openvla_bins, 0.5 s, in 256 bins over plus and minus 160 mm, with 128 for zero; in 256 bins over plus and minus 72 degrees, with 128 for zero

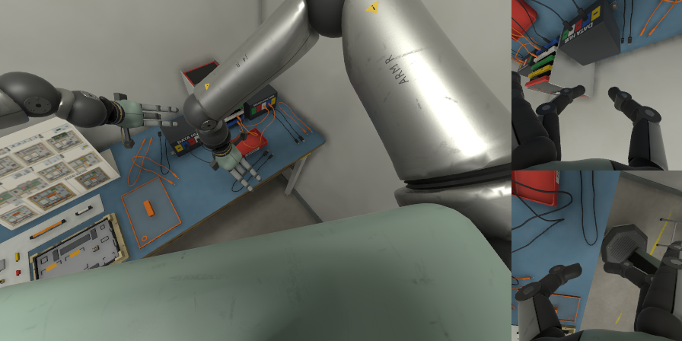R -79 -1 657, 11 42 90, 79 51 -34, 29, tips 0 -30 128, 23 100 131, 0 17 131, -23 100 132. L -370 -184 626, 2 -22 97, -100 -3 2, 34, tips 0 27 145, 23 -102 129, 0 -25 146, -23 -103 129. Base. Camera 757, 0 -48 -88

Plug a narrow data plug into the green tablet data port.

136 158 192 128 128 128 31 128 134 128 128 128 128 128 127 128 128 128 128 128 128 128 128 128 128 69 128 128 128 128 128 128 128 128 128 128 128 128 128 128 128
